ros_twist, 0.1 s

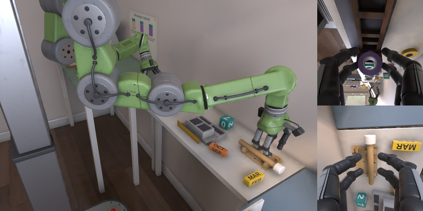R 552 -415 93, 21 0 -98, -98 0 -21, 31, tips 18 -24 146, 18 23 146, -18 23 146, -18 -23 146. L 476 232 70, 1 -54 -84, 100 2 0, 45, tips 18 30 146, 18 -30 146, -18 -31 146, -18 31 147. Base. Camera -68 -750 586, 44 75 -49, 87 -50 1

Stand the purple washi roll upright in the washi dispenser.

right_twist: {linear: {x: 0.000, y: 0.000, z: 0.000}, angular: {x: 0.00, y: 0.00, z: 0.00}}
right_gripper: {position: 0.031}
right_thumb: {thumb_x: 0.000, thumb_y: 0.000, thumb_z: 0.000}
right_index: {index_x: 0.000, index_y: 0.000, index_z: 0.000}
right_middle: {middle_x: 0.000, middle_y: 0.000, middle_z: 0.000}
right_ring: {ring_x: 0.000, ring_y: 0.000, ring_z: 0.000}
left_twist: {linear: {x: -0.002, y: 0.003, z: -0.054}, angular: {x: 0.00, y: 0.00, z: 0.00}}
left_gripper: {position: 0.045}
left_thumb: {thumb_x: 0.000, thumb_y: 0.000, thumb_z: 0.000}
left_index: {index_x: 0.000, index_y: 0.000, index_z: 0.000}
left_middle: {middle_x: 0.000, middle_y: 0.000, middle_z: 0.000}
left_ring: {ring_x: 0.000, ring_y: -0.015, ring_z: -0.010}
cmd_vel: {linear: {x: 0.000, y: 0.000}, angular: {z: 0.00}}
